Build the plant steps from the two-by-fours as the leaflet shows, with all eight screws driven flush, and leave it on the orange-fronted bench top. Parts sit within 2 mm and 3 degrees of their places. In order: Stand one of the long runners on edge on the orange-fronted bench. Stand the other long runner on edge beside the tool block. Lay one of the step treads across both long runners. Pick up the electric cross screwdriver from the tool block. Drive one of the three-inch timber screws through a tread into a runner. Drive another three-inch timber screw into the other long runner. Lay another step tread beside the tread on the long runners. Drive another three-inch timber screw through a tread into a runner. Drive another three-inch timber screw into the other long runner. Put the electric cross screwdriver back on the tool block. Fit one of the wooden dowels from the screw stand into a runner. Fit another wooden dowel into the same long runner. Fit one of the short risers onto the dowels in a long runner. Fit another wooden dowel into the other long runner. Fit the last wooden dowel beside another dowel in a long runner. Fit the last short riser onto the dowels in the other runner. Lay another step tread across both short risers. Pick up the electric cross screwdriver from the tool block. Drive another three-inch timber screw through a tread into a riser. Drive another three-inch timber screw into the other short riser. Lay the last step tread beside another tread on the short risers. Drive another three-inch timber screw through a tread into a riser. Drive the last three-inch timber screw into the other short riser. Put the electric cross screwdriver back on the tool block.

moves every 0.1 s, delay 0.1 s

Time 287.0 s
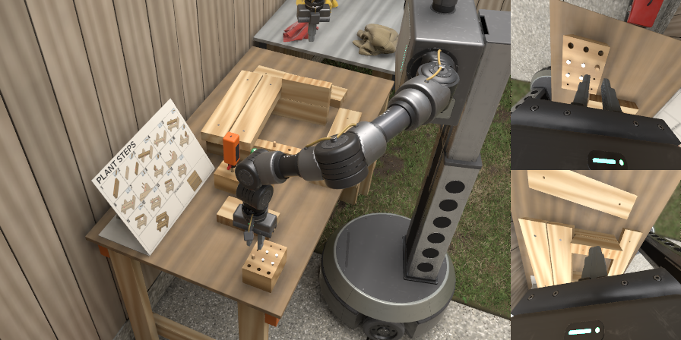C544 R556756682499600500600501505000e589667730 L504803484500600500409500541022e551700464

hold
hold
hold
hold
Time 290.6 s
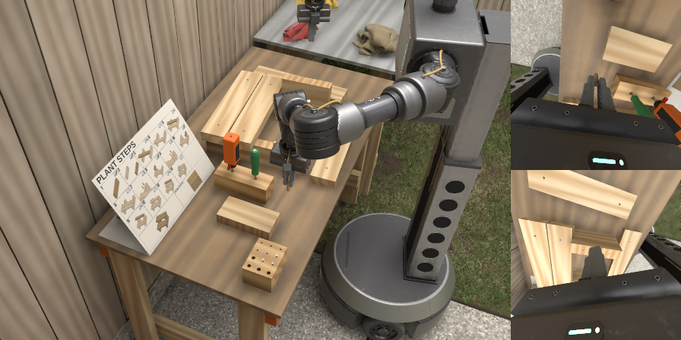C544 R557756682499600500600500505000e589667730 L531790536499600499409500541008e537694483

L504505573
L502505573
L502505571
L501505568
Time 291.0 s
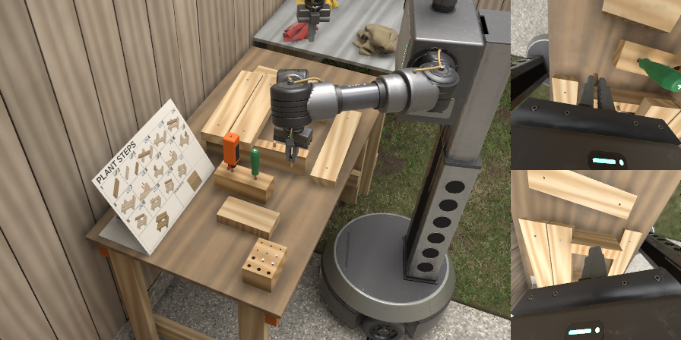C544 R556756682500600500600500505000e589667730 L534792564500600499409500541008e526696512

L501507560
L501509550e499508549
Re501501501 L501515534e501510534
L500519519
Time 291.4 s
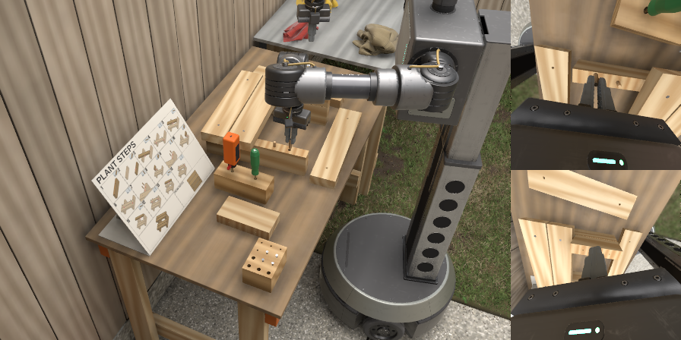C544 R557756682500600500600500505000e589667730 L534795588500600499409500541008e524700535

L500514507
hold
L500501500
hold
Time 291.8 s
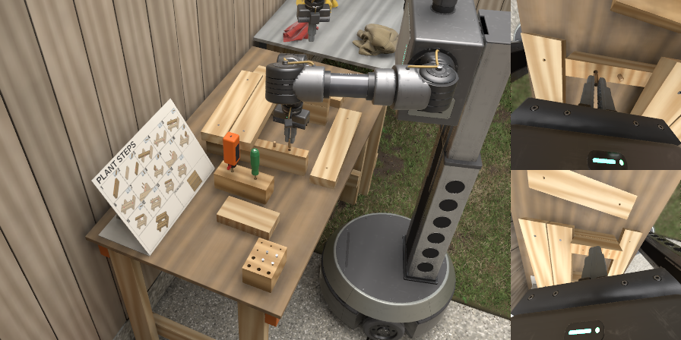C544 R556756682500600500600500505000e589667730 L534800593500600499409500541008e524703541

hold
L500505499
L500510499
L500514499
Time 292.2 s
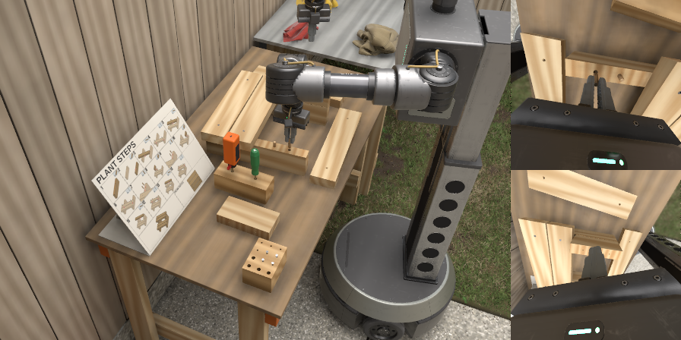C544 R557756682500600500600500505000e589667730 L534800593500600500409500541008e524704541

L500513500
L501509500
L500506500
hold
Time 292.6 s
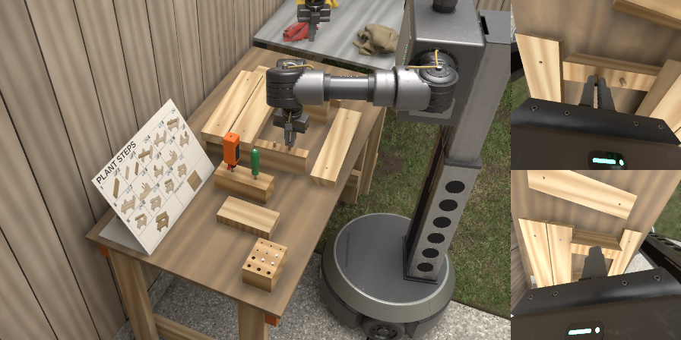C544 R557756682499600500600501505000e589667730 L535804593499600500409500541008e524707541

hold
hold
L499500500
hold
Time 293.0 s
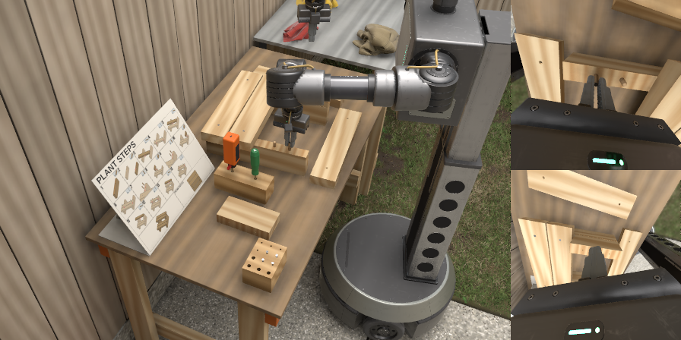C544 R557756682499600500600501505000e589667730 L535804593500600500409500541008e524707541

hold
hold
L500500500
hold
hold
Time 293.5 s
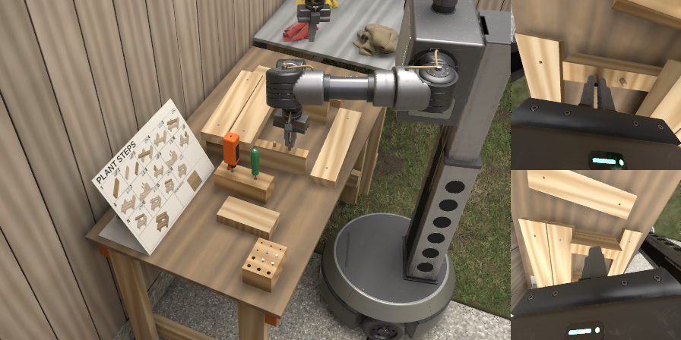C544 R557756682499600500600500505000e589667730 L535804593500600500409500541008e524707541

hold
L500500500500500500511
hold
hold
hold
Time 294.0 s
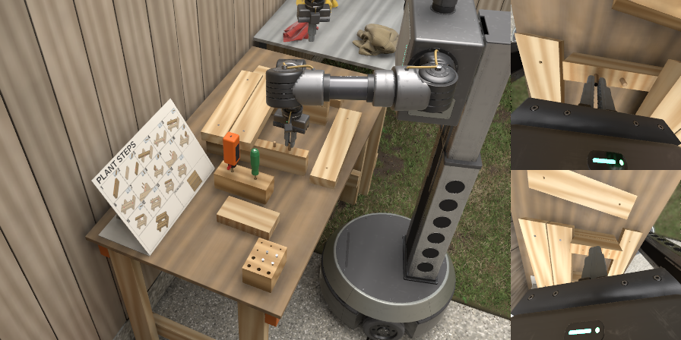C544 R557756682500600500600500505000e589667730 L535804593500600499409500541011e524707541

L500497500
L500487500
L500478499
L500482500
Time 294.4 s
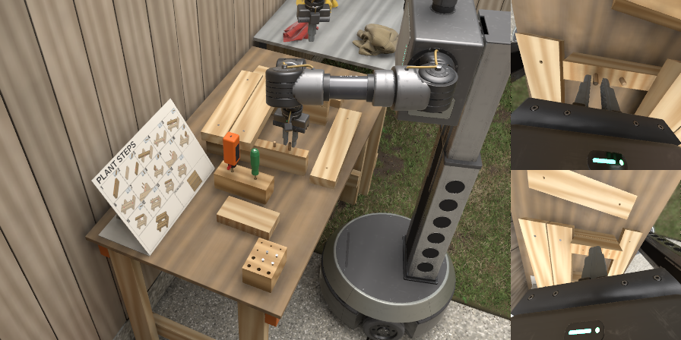C544 R556756682500600500600500505000e589667730 L535803593500600499409500541019e524706541

hold
hold
L500500500500500500481
hold
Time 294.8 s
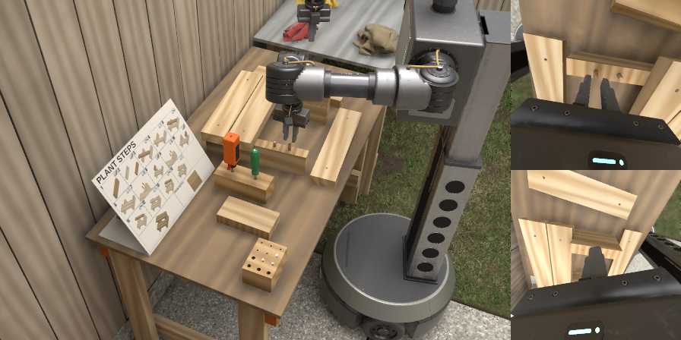C544 R557756682500600500600500505000e589667730 L535798593500600500409500541019e524702540

hold
hold
hold
L500506500
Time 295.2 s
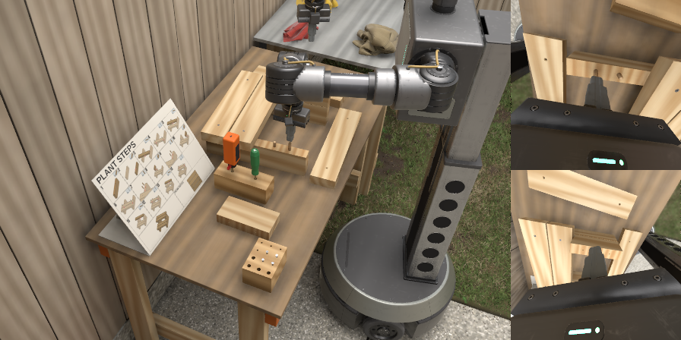C544 R557756682500600500600500505000e589667730 L535798593500600500409500541000e524702540

L500515500
L501521499
L500522500
L500520500
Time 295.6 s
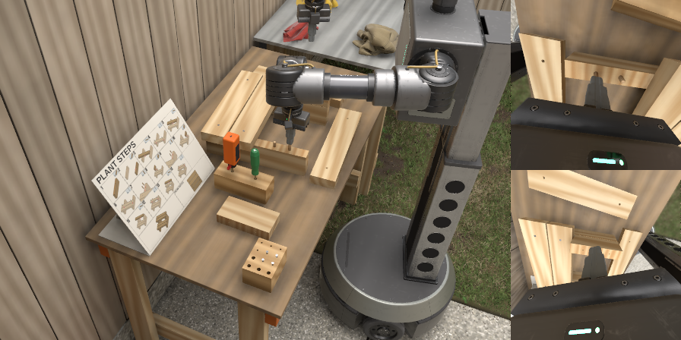C544 R557756682499600500600501505000e589667730 L535802593500600499409500541000e524705541

hold
hold
hold
hold
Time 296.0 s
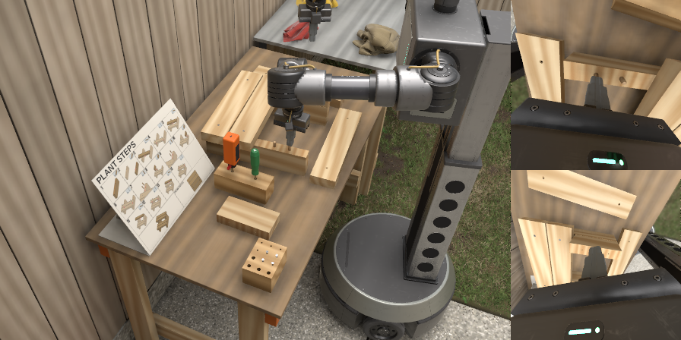C544 R557756682499600500600501505000e589667730 L535803593499600500409499541000e524707541

L500520499
L500524499
L500524499
hold
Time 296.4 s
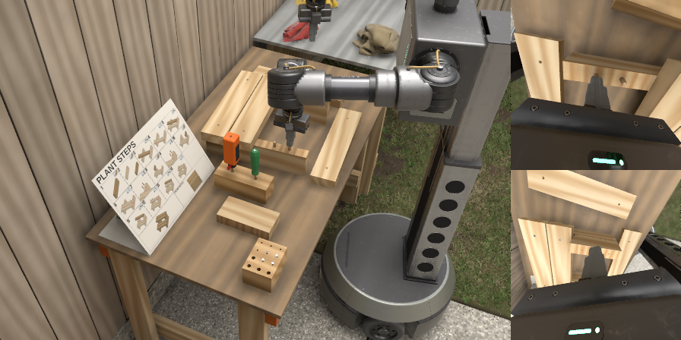C544 R557756682499600500600501505000e589667730 L535804593499600500409499541000e524708541

hold
L499502499
L500481498e499484497
L498455497e498463492
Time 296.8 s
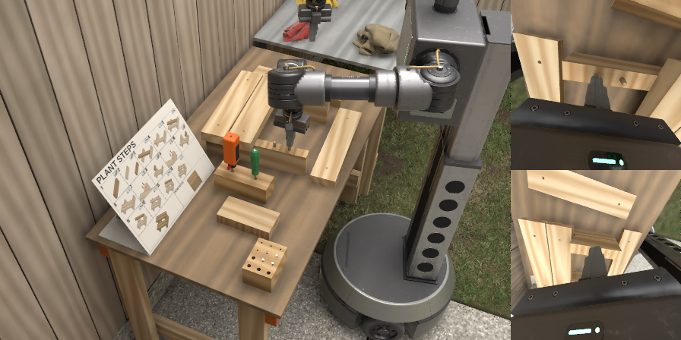C544 R557756682499600500600501505000e589667730 L535805594499600500409499541000e524708541

L495434494501498500540e499443486
L490435484500490500540e503438481
L481445476500481500540e506443473
L471463467500474499540e506463464
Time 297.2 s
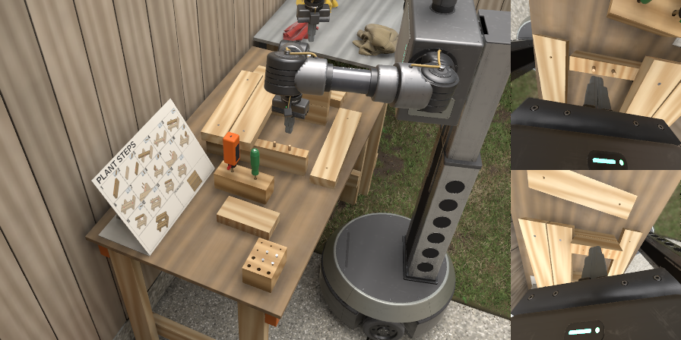C544 R557756682500600500600500505000e589667730 L533785591499600500407499537006e524690537

L466478463500471499540
L465489460500468499540
L466494461500467500540
L467496461500466500540
